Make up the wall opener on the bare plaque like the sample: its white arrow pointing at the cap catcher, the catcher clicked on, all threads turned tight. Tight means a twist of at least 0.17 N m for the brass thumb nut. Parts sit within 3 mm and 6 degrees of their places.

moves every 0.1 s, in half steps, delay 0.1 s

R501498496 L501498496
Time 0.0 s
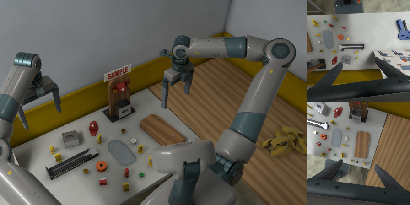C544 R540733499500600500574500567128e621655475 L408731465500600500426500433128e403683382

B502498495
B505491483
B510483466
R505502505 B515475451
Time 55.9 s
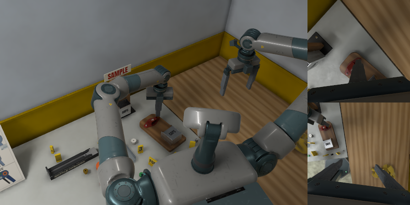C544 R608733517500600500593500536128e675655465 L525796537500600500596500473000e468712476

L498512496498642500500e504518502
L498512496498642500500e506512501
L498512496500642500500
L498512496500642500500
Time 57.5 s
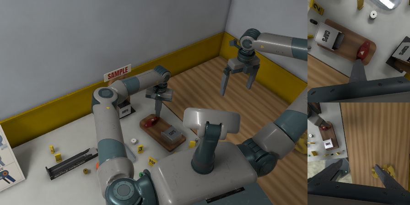C544 R608733517500600500593500536128e675655465 L525796537500600500413500550000e467718476

L498494498
L498490498500490500500
L498490498500426500500e506486501
L500492496500384500500e506486501
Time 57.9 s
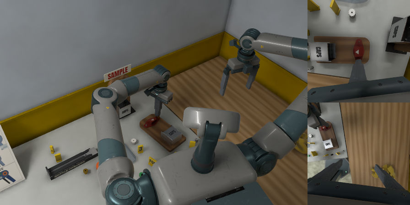C544 R608733517500600500593500536128e675655465 L525796537500600499413500549000e467717476

L500494496500366500500e506492501
L500498496500360502500
L500498498500360500500
L500498498500360500500
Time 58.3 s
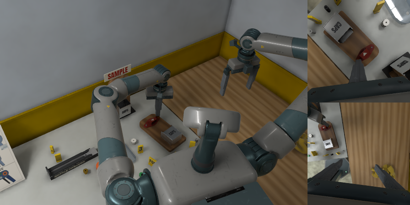C544 R608733517500600500593500536128e675655465 L525795537500600499409499459000e467715476

L500498498502360500500
L498498496500360500500
L498498496500360500500
L498498496500360500500
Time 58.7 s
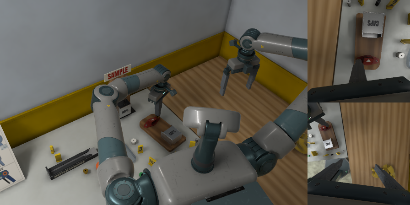C544 R608733517500600500593500536128e675655465 L525795537500600499471499404000e467714476

L500498498500360502500
L500498498500360502500
L500498498500360500500e510488503
L500498496502360500500
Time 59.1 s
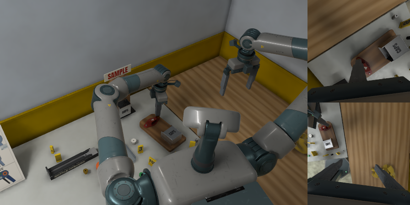C544 R608733517500600500593500536128e675655465 L525795537500600499543499410000e468713476

L498498496502360502500
L500498496500360502500
L500498498500360500500
L500498498502360500500
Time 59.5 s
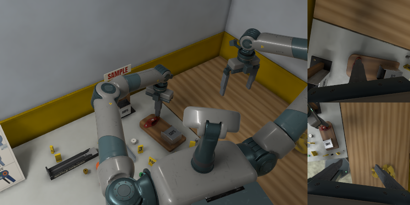C544 R608733517500600500593500536128e675655465 L525795537500600499599500484000e468710476

L498498498502360500500
L498498496500360502500
L498498498500360500500
L500498498500360500500
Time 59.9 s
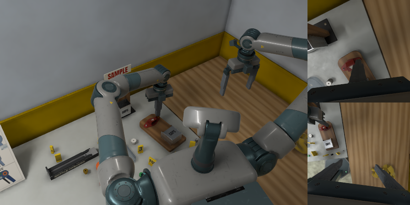C544 R608733517500600500593500536128e675655465 L525795537500600499584501555000e469708476

L500498498500360500500
L498498496500360502500
L500496496500360502500e514482500
L500496496500360502500
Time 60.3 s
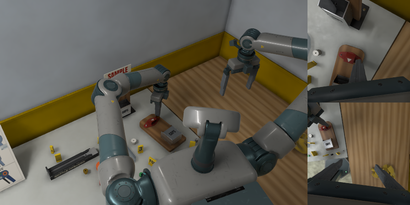C544 R608733517500600500593500536128e675655465 L525795537500600499503501600000e470705476

L500498498500382500500
L500498498500426500500
hold
hold
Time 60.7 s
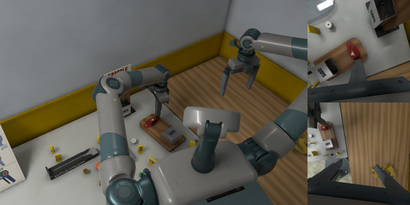C544 R608733517500600500593500536128e675655465 L525795537500600499461501592000e471703476

hold
hold
L498508496502500500500
L498518496502508500500
L498518496502548500500
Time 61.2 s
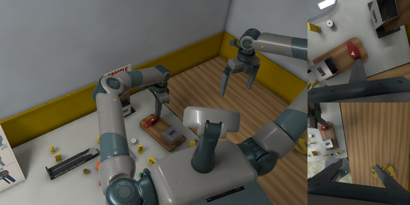C544 R608733517500600500593500536128e675655465 L525796537500600500464500593000e471704476

L498512498502592500500
L498512498500626500500
L498512498500638500500
L500512496500640500500
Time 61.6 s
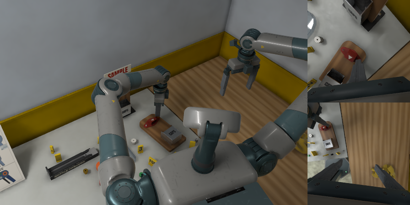C544 R608733517500600500593500536128e675655465 L525796537500600500524500597000e470706476

L500512496500640500500
L500512496500642500500
L500512496500642500500
L498512496500642500500
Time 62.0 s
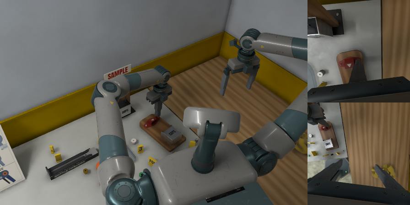C544 R608733517500600500593500536128e675655465 L525796537500600500589500546000e469709476

L498512496500640500500
L497512494500640500500e500518502
L497512494500642500500e500518502
L497512494500642500500e502514502
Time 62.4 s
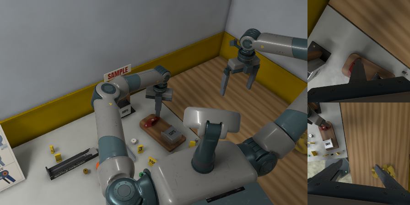C544 R609733517500600500593500536128e675654465 L525796537500600500589500454000e468711476

L497512494500642500500e500522502
L497512494500640502500e502520502
L497512494500640502500
L496512496500642502500
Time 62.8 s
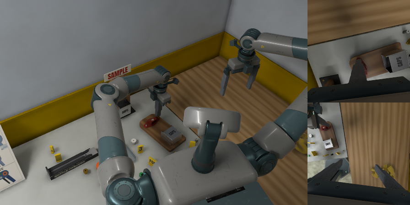C544 R608733517500600500593500536128e675654465 L525796537500600501535501406000e467713476

L496512496498642500500
L496512496498642500500
L496512496500640502500
L496512496500640502500
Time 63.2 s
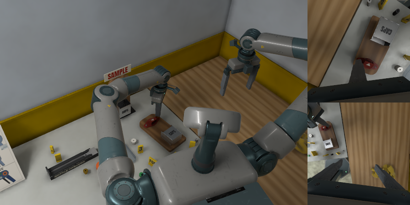C544 R608733517500600500593500536128e675654465 L525796537500600501443501418000e467715476

L496512496500640502500
L496512496500642500500
L496512498500642500500
L496512498500642502500
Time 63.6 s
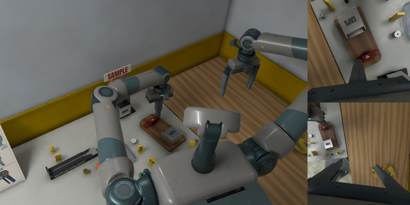C544 R608733517500600500593500536128e675654465 L525796537500600500401501488000e466716476

L496512498500640502500
L496512498500638502500
L496504498500606500500
L498494498500560500500
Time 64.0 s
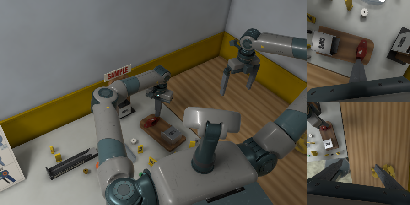C544 R608733517500600500593500536128e675654465 L525796537500600500419500558000e467717476

L498490498500490500500
L498490498502428500500
Re498502504 L500492496502384500500e504488502
L500496496502366500500e506486501
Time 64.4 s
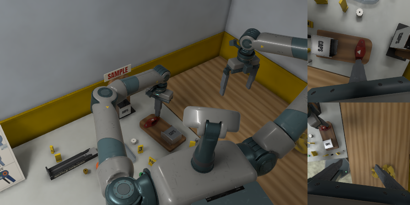C544 R608733517500600500593500536128e675655465 L525796537500600500405500530000e466716476

L500496498500360500500
L498498498500360500500
L498498498500360498500
L498498498500360498500
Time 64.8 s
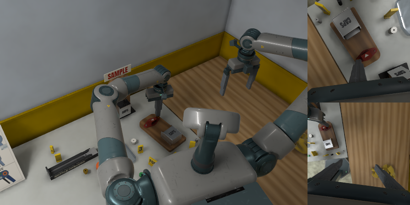C544 R608733517500600500593500536128e675655464 L525796537500600500414500448000e467714476

L500496496500360498500
L500498496500360500500
L500498496500360500500
L500498498502360500500
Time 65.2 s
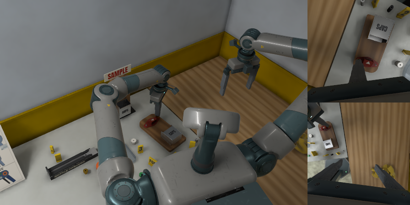C544 R608733517500600500593500536128e675655464 L525795537500600500483500402000e467713476

L500498498502360500500
L500498498500360500500
L500498496500360500500
L500498498500360500500
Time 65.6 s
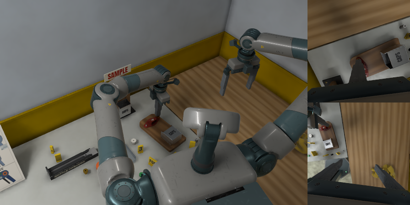C544 R608733517500600500593500536128e675655464 L525795537500600500571500429000e468711476

L498498498502360500500
L498498498502360500500
L498498496502360500500e508482501
L500498496500360500500
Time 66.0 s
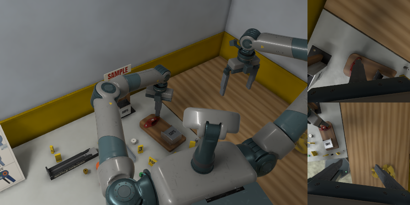C544 R608733517500600500593500536128e675655464 L525796537500600500600500506000e468709476

L500498498502360500500
L500498498500360498500
L498498498502360500500
L498498496500360500500
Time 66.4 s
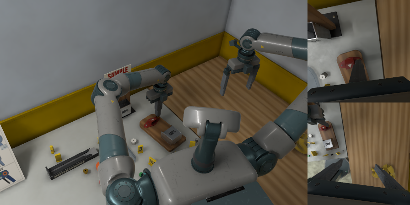C544 R608733517500600500593500536128e675655465 L525796537500600500561500579000e469706476

L498498496500360500500
L500496498500360500500
L500496498502360500500
L500498498502382500500
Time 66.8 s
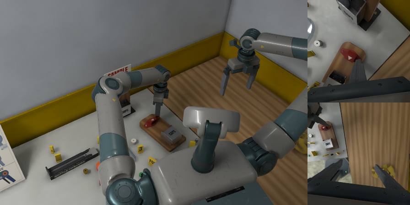C544 R608733517500600500593500536128e675655465 L525795537500600500491500600000e471703476

L500498496500426500500
hold
hold
hold
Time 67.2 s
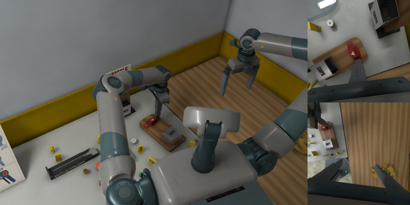C544 R608733517500600500593500536128e675655465 L525795537499600500460500591000e472701476

hold
L498510496
L498518496502508498500
L498518498502548498500
L500512498500592498500
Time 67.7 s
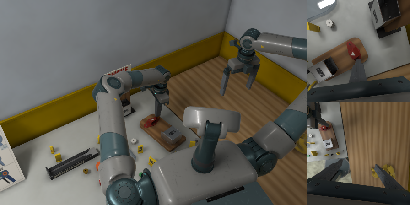C544 R608733517500600500593500536128e675655465 L525796537500600501474499596000e471703476

L500512498500626500500
L500512498500638500500
L500512498502642500500
L500512496502642500500
